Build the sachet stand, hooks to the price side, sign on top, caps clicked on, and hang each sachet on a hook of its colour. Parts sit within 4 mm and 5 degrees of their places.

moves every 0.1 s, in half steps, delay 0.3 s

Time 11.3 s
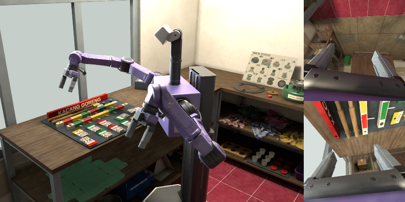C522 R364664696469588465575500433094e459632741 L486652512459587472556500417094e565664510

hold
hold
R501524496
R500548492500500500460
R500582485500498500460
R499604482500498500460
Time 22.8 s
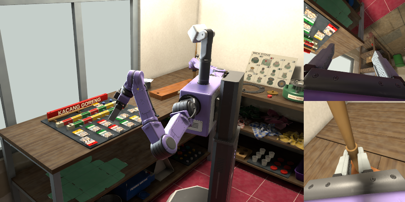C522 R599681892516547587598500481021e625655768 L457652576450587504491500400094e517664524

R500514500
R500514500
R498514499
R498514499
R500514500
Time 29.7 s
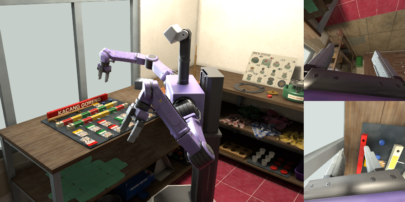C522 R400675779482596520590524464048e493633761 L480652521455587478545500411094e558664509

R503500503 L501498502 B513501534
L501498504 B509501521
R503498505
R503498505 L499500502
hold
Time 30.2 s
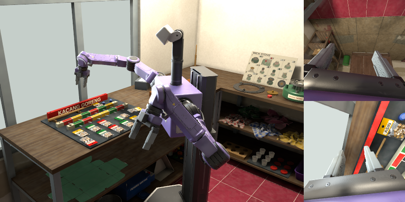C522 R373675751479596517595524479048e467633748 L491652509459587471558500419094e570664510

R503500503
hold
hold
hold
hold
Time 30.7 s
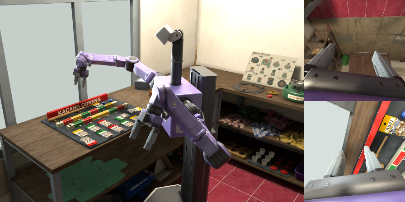C522 R373675752479596517595525479048e468633749 L491652510459587471558500419094e570664509

R492510475492506500500
R483520449482510503500
R472532416472518503500
R466538397464522503492
R462544384460524504500
R461546380456526505500
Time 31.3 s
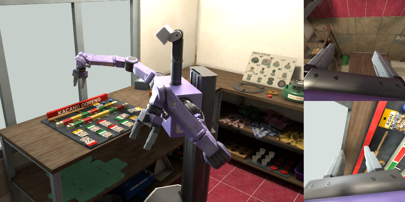C522 R371678746479597511593523473048e466633747 L491652510459587471558500419094e570664510

R461546378456526505500
R461544378456526505500
R459544378456526505500
R459544378456526505500
R461550386458524505500
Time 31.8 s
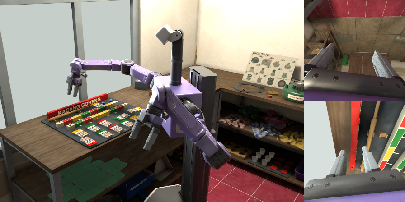C522 R363687723476596488586515451040e459638741 L491652510459587471558500419094e570664510

R464558398462522504500
R475568428472514503500
R486568460
R494550485492504502500
R499528496
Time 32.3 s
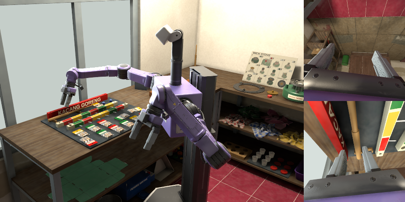C522 R356697701471590467577501436040e454645736 L491652510459587471558500419094e570664510

hold
hold
hold
hold
R500518502
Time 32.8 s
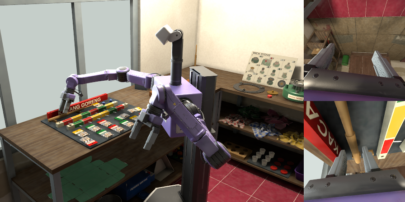C522 R355704699469588464576500435040e454648736 L491652510459587471558500419094e570664510

R500534502
R500548502
R499548502
R500536500
hold
hold
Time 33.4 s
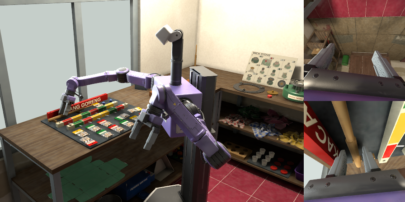C522 R355710699470588464576500435040e453650735 L491652510459587471558500419094e570664510

R500500500500500500460
hold
hold
hold
R500496500
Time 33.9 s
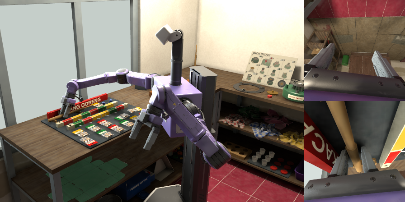C522 R355712699469588464576500435021e453651735 L491652510459587471558500419094e570664510

R500472500
R503444503502500500500
R516412514507500494500
R534398528514500488500
R554400548522500480500
R570412565528502472500
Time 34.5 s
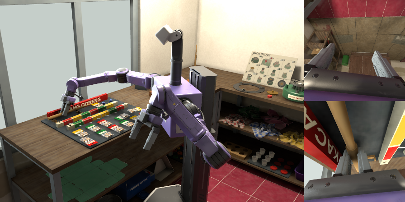C522 R355706700470589465576500435021e454648736 L491652510460587471558500419094e570664510

R581424574533502467500
R586430579535502466500
R588430579536502464500
R588430579536504464500
R588430579536504464500
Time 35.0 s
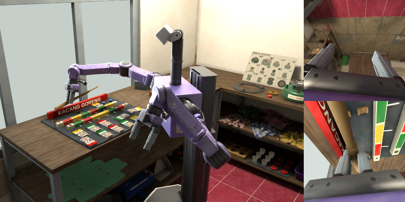C522 R368688711485597482575499434021e458637740 L491652510459587471558500419094e570664509

R586428579536504464500
R586428579536502464500
R586426579536502464500
R588426577537502466500
R585426575535504466500
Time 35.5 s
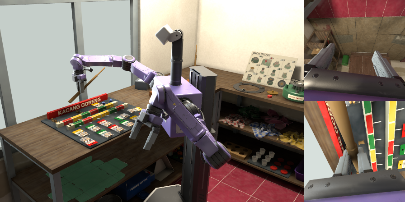C522 R385674727508600506573498432021e463627742 L491652510459587471558500419094e570664509

R574436566529504470500
R559448553525504475500
R537468534
R519482518
hold
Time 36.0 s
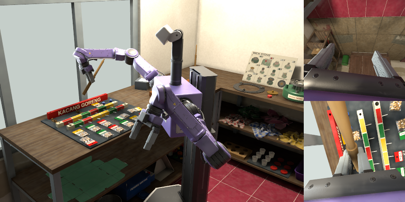C522 R401661741528592527572498431021e468616740 L491652510459587471558500419094e570664509

R502498501501500498500
hold
hold
hold
B499500496
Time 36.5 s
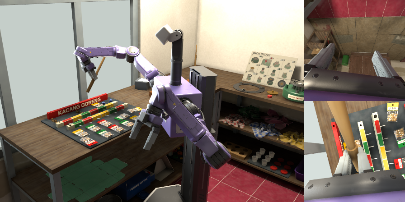C522 R403659743532590530571498430021e469614739 L491652510459587471558500419094e570664509

B495500485
B490500469
R504500505 L501498504 B485501454
B481501444
R504498505 L499498503 B478501436
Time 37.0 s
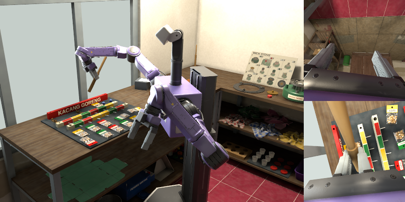C522 R410659750534590529568498427021e475614743 L486652512458587473554500416094e566664509

B477501433
B477501432
L500500500 B479501437
B482501445
B486500457
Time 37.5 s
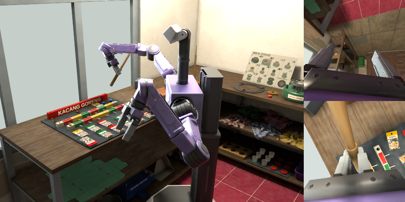C522 R451659782539590520549498413021e513614759 L468652533453587484533500406094e544664510

L500502497 B491500471
B497500487
R495500497 L501502494
hold
hold
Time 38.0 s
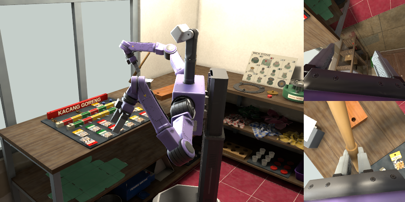C522 R477659795541590514537498407021e535614764 L462652546451587490520500402094e534664513

hold
hold
hold
hold
hold
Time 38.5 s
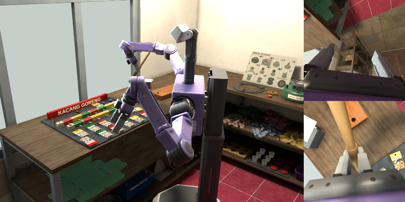C522 R477659795541590514537498407021e535614764 L461652546451587490520500402094e533664513

hold
R523506507504500492500
R547514514508502481500
R576522524512502470500
R595528529516502462500
R606530533516502456500e523478494
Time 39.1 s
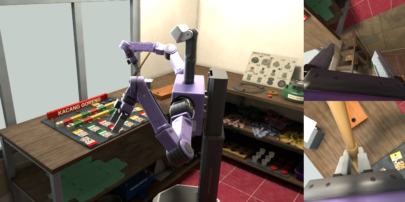C522 R478659795543589515537498407021e536614765 L461652546451587490520500402094e533664513

R610530535518502455500e520476489
R610530535517504454500e510472484
R609528534520504454500e503472482
R609532534518504455500e496476482
R602534532518502458500
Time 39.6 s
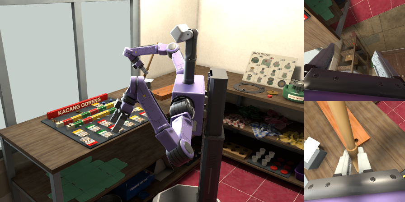C522 R497665801564573523535499406021e541610764 L461652546451587490520500402094e533664513

R577546523512502467500
R547552514
R519544505
hold
R500508500502500499500
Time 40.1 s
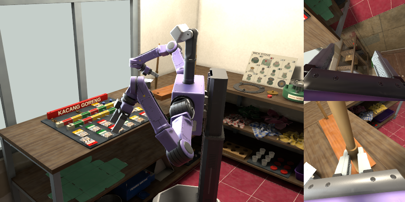C522 R516672807582549529533500406021e540609763 L461652546451587490520500402094e533664513

hold
hold
R500500500
R500502500
R500506500
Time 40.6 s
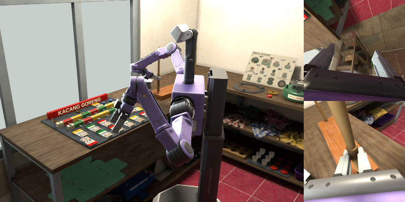C522 R518677808584547529533500405021e540610764 L461652545451587490520500402094e533664513

R500510500500498500500
R498514501
R498514501
R498514501
R500514500
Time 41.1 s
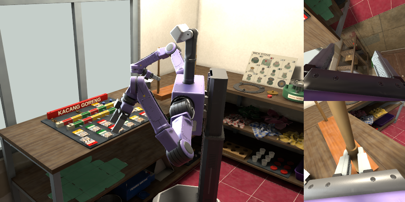C522 R518678808583547529533500406021e540611764 L461652546451587490520500402094e533664513

R499514498
R500516500
R500516500
R500516500
R500514500
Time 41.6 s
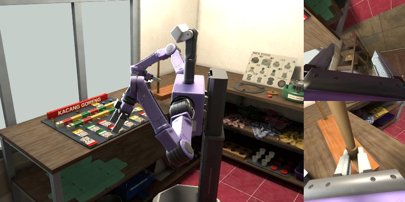C522 R517682808583547530533500406021e539613765 L461652545451587490520500402094e533664513

R500514500
R500514500
R500514500
R500514500
R500514500
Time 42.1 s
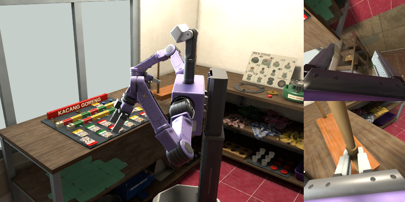C522 R517684808583547529533500406021e539615767 L461652546451587490520500402094e533664513

R500514500
R500514500
R500514500
R500512500
hold
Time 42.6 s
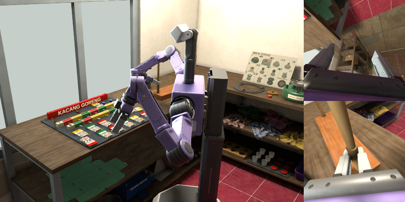C522 R517687808583547529533500406021e538617767 L461652546451587490520500402094e533664513

hold
hold
hold
R500502503500500500500
hold
hold
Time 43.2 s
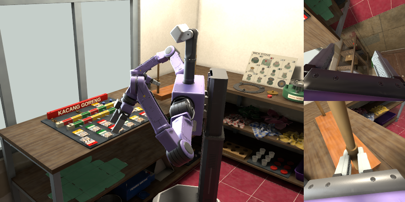C522 R517688808584546530533500406021e538618768 L461652545451587490520500402094e533664513

hold
R500500500500500500500
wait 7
R500500500500500500527
hold
hold
hold
hold
hold
R497498500
R479490493498500501500
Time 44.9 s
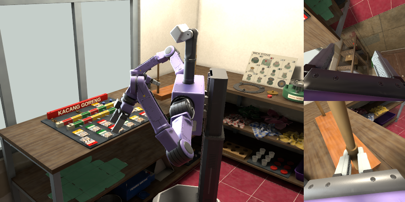C522 R517688808584546530533500406042e538617768 L461652546451587490520500402094e533664513

R455480482500500503500
R426476462499496506500
R407478441500490510500
R397488421501484517500
R397500408500480523500
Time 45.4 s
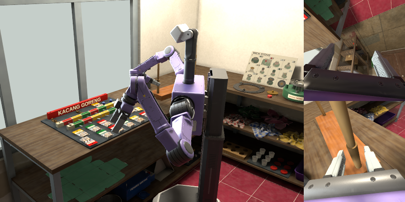C522 R513686807583547530533500406048e534617766 L461652546451587490520500402094e533664513

R399510399499478524500
R401514398497478525500
R401516395496476527500
R401516395494476528497
R400516393492476529500
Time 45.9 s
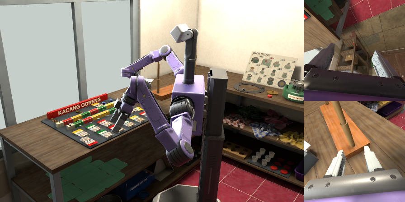C522 R493685790573556539544505410048e527616762 L461652546451587490520500402094e533664513

R400516393490478529500
R399516392487478528500
R399516392484478528500
R399516389481480528500
R399516389478480527500
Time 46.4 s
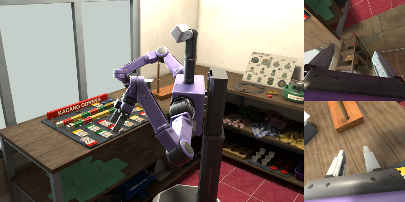C522 R471689767552571547558511419045e519619758 L461652546451587490520500402094e533664513

R399516389476480527500
R399516389473480527500
R398516387470482526500
R399516386467482526500
R398514384467484526500
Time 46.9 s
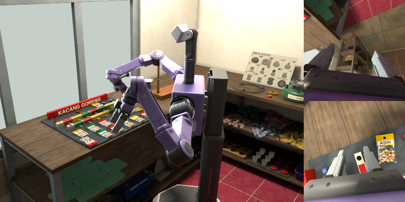C522 R453691747534584543566511425045e509624752 L461652546451587490520500402094e533664513

R398514384464484526500
R398514382461486525500
R399514383459488525500
R403522388460490524500
R411534397463492521500
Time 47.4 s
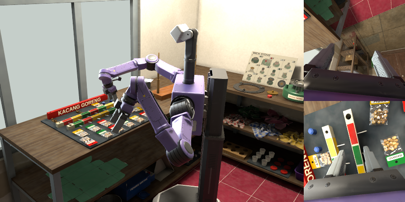C522 R433694724515595526572507431045e499631743 L461652546451587490520500402094e533664513

R435550424471496515500
R461558454482498509500
R482548481
hold
R497510500498500504500
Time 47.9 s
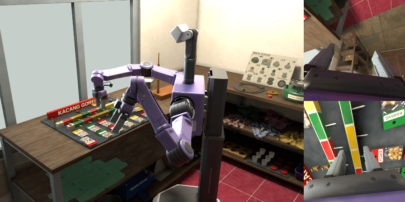C522 R416700704502600503576500435045e492641734 L461652545451587490520500402094e533664513

hold
hold
hold
R497518502
R495534504
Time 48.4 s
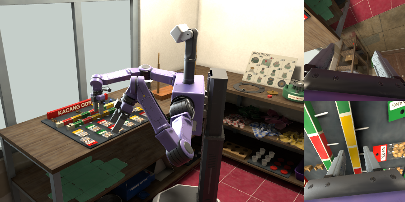C522 R415705702500600500576500435045e492643735 L461652545451587490520500402094e533664513

R497548502
R497548502
R500536500
R500520500
hold
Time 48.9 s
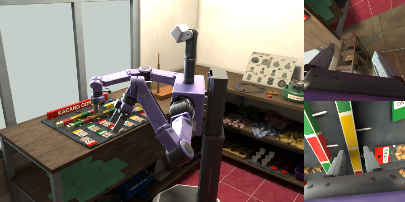C522 R414710703500600500576500435045e491646734 L461652545451587490520500402094e533664513

R500502500500500500460
R500500500500500500460
R500500500500500500464
hold
R501494502
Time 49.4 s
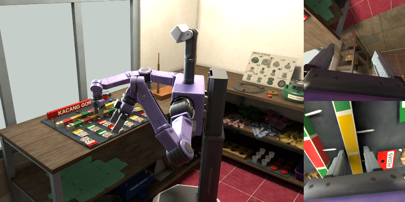C522 R414714703500600500576500435025e491648734 L461652545451587490520500402094e533664513

R502470503
R505442509
R515418534500496500500
R527408563500492500500
R541416593499488498500
R550426611499486498500
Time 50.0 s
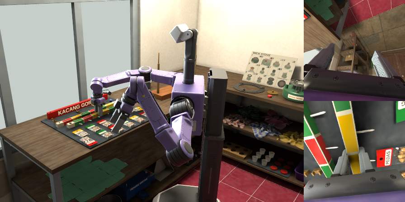C522 R415705705499600500577501436025e492644736 L461652545451587490520500402094e533664513

R555438620500486497500
R556442622502486499500
R556444622502486499500
R557444623500484500500
R556444624499484498500
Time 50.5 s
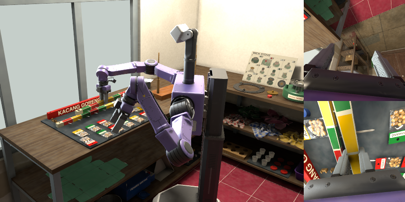C522 R423693725499600500582500443025e503636751 L461652546451587490520500402094e533664513

R556444624499484498500
R555444624500486497500
R556444624502486499500
R556444624502486499500
R556444624502484499500
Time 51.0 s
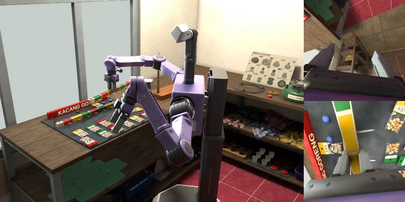C522 R434682749499600499588500452025e517631763 L461652546451587490520500402094e533664513

R556444624500484500500
R556444624500484500500
R554444623500486500500
R555444620502486499500
R548452605502488499500
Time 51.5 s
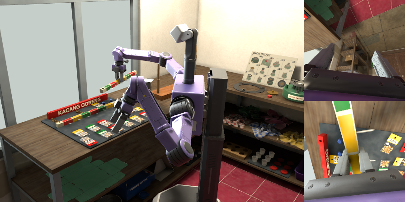C522 R445671774499600499593500462025e528628768 L461652546451587490520500402094e533664513

R539460584502490499500
R525474554
hold
hold
hold
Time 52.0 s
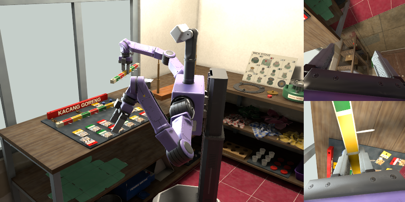C522 R454662794500600499596500471025e532625769 L461652546451587490520500402094e533664513

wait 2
R500494500 L500494500
R500484500e500486500 L500484500e500486500
R500470500e500472500 L500472500e500472500
R500456500e500456500 L502458499e501458502
R502444499e500446500 L502446499e500446500
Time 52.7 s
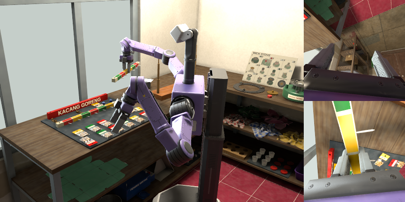C522 R454661795500600500596500470025e532625769 L461652546451587490520500402094e533663513

R502432499e498438497 L502434499e499436498
R502430499e498438497 L500432500e499434498
R500434500e498440497 L500438500e499438498
R500440500e499442498 L500442500e500442500
R500442500e499442498 L502444499e500444500
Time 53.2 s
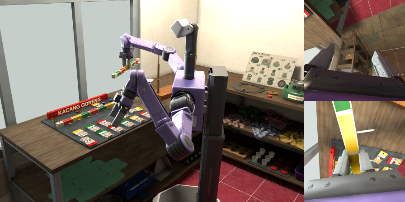C522 R454651795500600500596500471025e532614769 L461642546451587490520500402094e533652513

R500444500e500444500 L502446499e500446500
R502442499e500444500 L502444499e500446500
R502442499e500444500 L500442500e500444500
R502444499e500444500 L500444500e500444500
R500446500e500446500 L500446500e500446500
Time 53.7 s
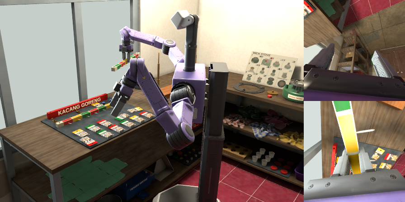C522 R454640795500600500596500471025e532603768 L461630546451587490520500402094e533641513

R500444500e500446500 L502448499e500446500
R499442498e499444498 L502446499e500446500
R500444500e500446500 L502448499e500448500
R502444499e500444500 L500444500e500446500
R502446499e501446502 L500446500e500446500
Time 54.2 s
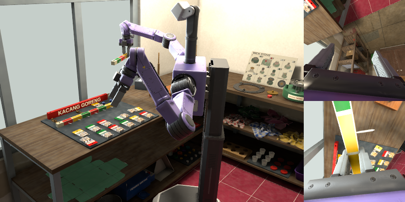C522 R454629795500600500596500470025e532592769 L461619546451587490520500402094e533630513

R502442499e500444500 L500444500e500444500
R500444500e500446500 L502446499e500446500
R500442500e499444498 L502446499e500446500
R499446498e500446500 L502448499e500448500
R499454498e502448503 L500456500e503454500
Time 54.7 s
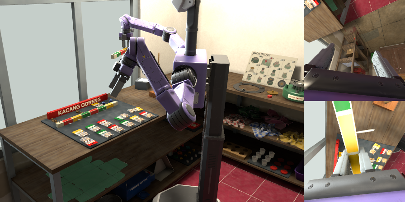C522 R454618795500600500596500470025e532581769 L461608546451587490520500402094e533619513

R502466499e504460505 L500468500e504466502
L500482500
hold
hold
R500496500
